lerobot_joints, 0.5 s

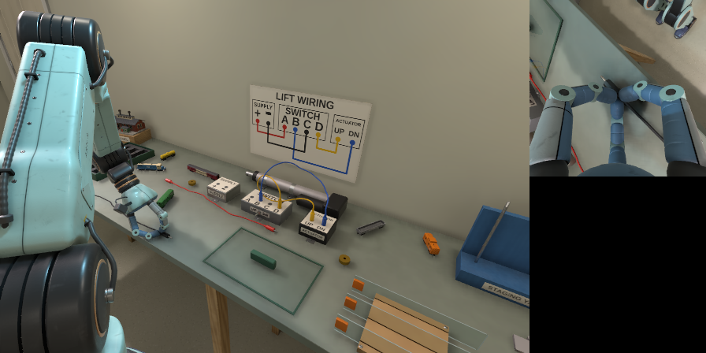R joints -52 45 99 -32 66 -19, 304 264 867, 4 -60 -80, -8 79 -61, 5, tips 0 -10 131, 10 5 133, -9 4 133. Torso joints 284. Base. Camera -55 -287 1391, 74 45 -49, 53 -85 2
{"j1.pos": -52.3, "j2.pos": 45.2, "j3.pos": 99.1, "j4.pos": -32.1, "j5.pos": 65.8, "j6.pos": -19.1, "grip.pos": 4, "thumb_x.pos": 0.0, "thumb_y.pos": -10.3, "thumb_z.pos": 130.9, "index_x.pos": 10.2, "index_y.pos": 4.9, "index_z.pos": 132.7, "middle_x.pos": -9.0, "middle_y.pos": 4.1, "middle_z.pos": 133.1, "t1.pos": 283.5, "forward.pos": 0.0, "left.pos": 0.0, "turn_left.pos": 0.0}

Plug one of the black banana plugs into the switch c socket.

{"j1.pos": -52.3, "j2.pos": 45.1, "j3.pos": 99.2, "j4.pos": -32.1, "j5.pos": 65.9, "j6.pos": -19.2, "grip.pos": 0, "thumb_x.pos": 0.0, "thumb_y.pos": -5.8, "thumb_z.pos": 129.2, "index_x.pos": -0.3, "index_y.pos": 0.9, "index_z.pos": 125.0, "middle_x.pos": 1.5, "middle_y.pos": -0.5, "middle_z.pos": 124.4, "t1.pos": 283.5, "forward.pos": -0.1, "left.pos": 0.0, "turn_left.pos": 0.0}
